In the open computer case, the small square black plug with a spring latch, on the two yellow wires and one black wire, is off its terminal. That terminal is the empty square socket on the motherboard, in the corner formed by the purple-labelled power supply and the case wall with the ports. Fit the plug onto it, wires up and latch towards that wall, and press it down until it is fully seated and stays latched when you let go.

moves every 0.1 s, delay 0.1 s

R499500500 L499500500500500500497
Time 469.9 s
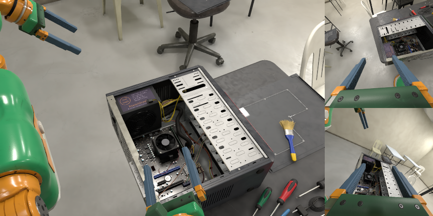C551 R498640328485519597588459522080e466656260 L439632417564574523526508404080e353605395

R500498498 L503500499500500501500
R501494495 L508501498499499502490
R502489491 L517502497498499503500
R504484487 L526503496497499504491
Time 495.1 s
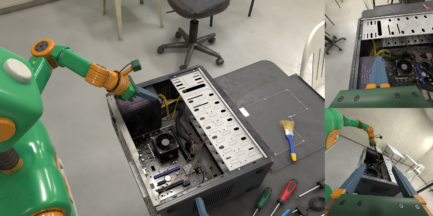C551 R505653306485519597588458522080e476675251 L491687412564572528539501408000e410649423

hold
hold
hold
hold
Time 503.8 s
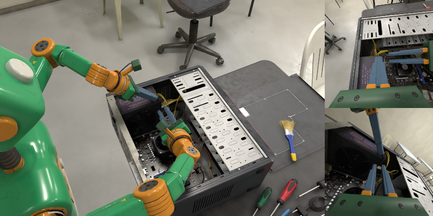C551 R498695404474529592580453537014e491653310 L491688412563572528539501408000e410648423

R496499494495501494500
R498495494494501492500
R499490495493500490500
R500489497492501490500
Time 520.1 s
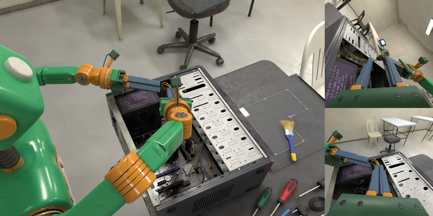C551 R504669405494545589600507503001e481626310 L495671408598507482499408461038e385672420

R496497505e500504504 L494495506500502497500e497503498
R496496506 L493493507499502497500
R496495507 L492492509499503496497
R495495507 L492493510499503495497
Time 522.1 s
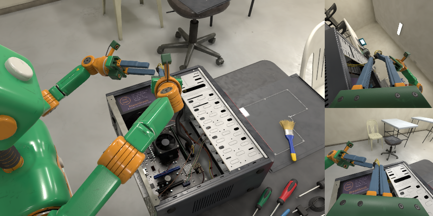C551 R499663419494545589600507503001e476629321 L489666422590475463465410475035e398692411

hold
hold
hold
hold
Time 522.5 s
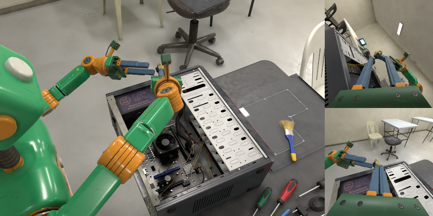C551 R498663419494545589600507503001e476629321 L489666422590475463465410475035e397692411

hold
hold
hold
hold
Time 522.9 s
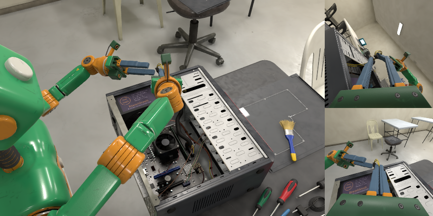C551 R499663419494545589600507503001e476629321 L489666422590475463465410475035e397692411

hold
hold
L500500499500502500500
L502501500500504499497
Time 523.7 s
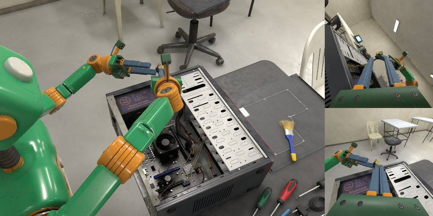C551 R499663419494545589600507503001e476629321 L491667423585471455459411480032e405690413

L505499497500504499500
L505498495500502500497
L505497495500500500497
L505497495
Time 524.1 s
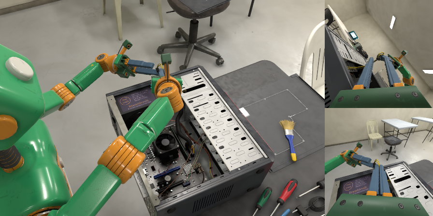C551 R499663419494545589600507503001e476629321 L493667422580469449455412484029e412687414

L504497495
L503498496
hold
hold
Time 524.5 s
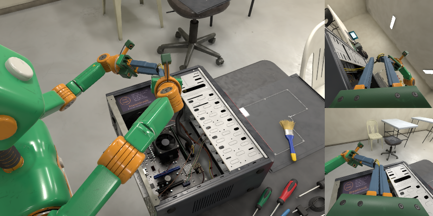C551 R499663419494545589600507503001e476629321 L495666421580469449455412483029e413687413

L499499498
hold
L499499498500500500496
hold
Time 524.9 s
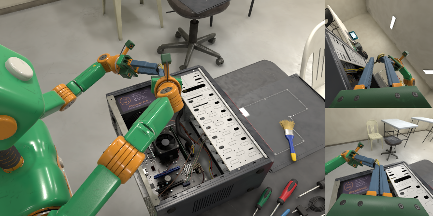C551 R498663419494545589600507503001e476629321 L495666421580469449455412483029e413687413

L499500497500500500496
hold
L499499497501500500496
L499499498
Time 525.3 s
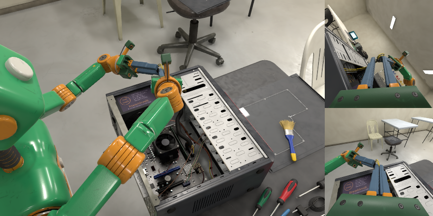C551 R499663419494545589600507503001e476629321 L495666421580469449455412484021e413687413

L499499498500500500496
hold
L499500498500500500496
hold
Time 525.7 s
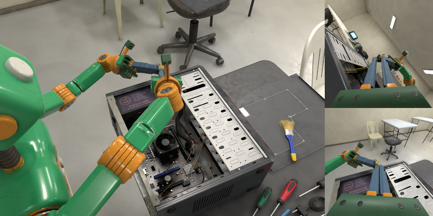C551 R499663419494545589600507503001e476629321 L495666421580469449455412483013e412687413

L500499498500500500497
L499499498500500500497
L499499498500500500497
hold
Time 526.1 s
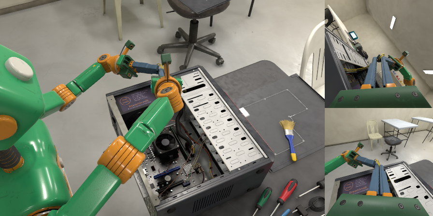C551 R498663419494545589600507503001e476629321 L495666421580469449455412483012e413687413

hold
L499500498500500500497
hold
hold
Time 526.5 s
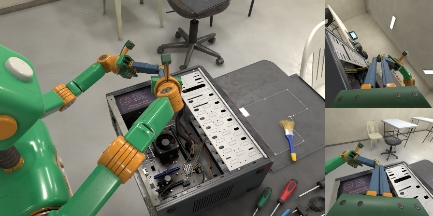C551 R499663419494545589600507503001e476629321 L495666421580469449455412483012e413687413

L499499498501500500497
hold
hold
hold
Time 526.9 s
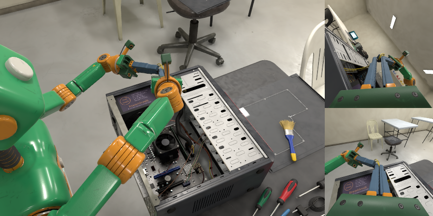C551 R499663419494545589600507503001e476629321 L495666421580469449455412483012e413687413

hold
hold
hold
hold
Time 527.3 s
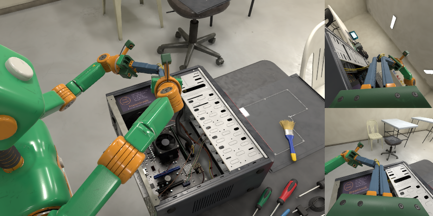C551 R499663419494545589600507503001e476629321 L495666421580469449455412483012e413687413

hold
hold
hold
hold
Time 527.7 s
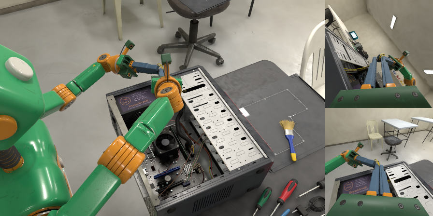C551 R499663419494545589600507503001e476629321 L495666421580469449456412483012e413687413

hold
hold
hold
R499500498500500500511
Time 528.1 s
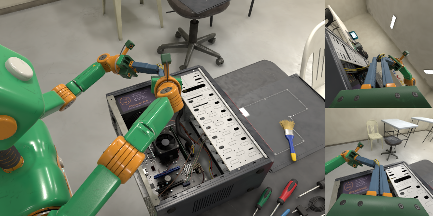C551 R498663419494545589600507503001e476629321 L495666421580469449455412483012e413687413

hold
L499499498
hold
R499499498500500500512
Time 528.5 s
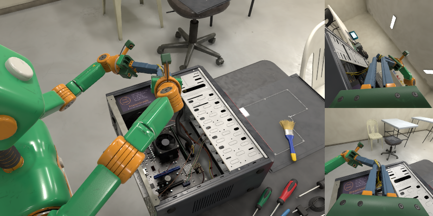C551 R498663419494545589600507503012e476629321 L495666421580469449455412483012e413687413

hold
hold
R500498496
R500497494
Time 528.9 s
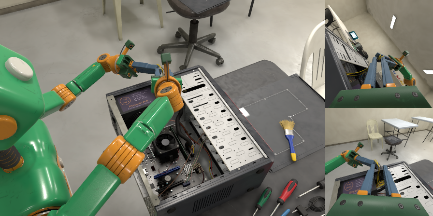C551 R498663419494545589600507503024e476629321 L495666421580469449455412483012e412687413

R500495491
R499494489
R500493489
R500493489500500500503
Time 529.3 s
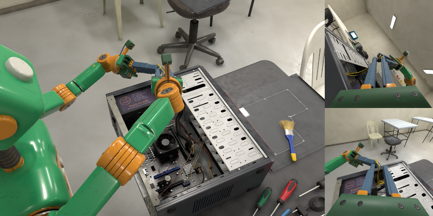C551 R499661417494545589600507503024e476627318 L495666421580469449455412483012e413687413

R500494490
R499495491
R499496494
hold
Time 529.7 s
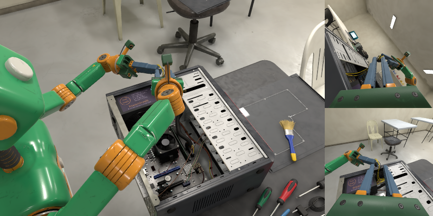C551 R499658413494545589600507503027e476624315 L495666421580469449455412483012e413687413

R499500498
hold
hold
hold
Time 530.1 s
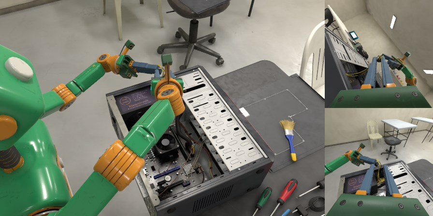C551 R499658412494545589600507503027e476623315 L495666421580469449455412483012e413687413

R501497494
R505495490501501500500
R514490486502503501500 L500499497502500501500
R522486484504506501500 L500499497505499502500
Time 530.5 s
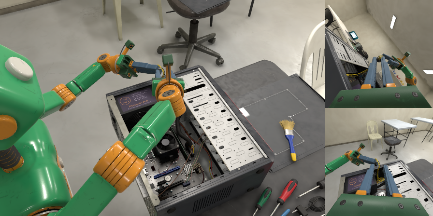C551 R500657410495545589600507502027e476622313 L495666421580469449455412483012e413687413

R532482485507510501500 L500499496510497505500
R538480487508513502500 L499499496514496507500
R542480486509515503500 L499498495516496507500
R541481483509515502500 L500498495516495507500
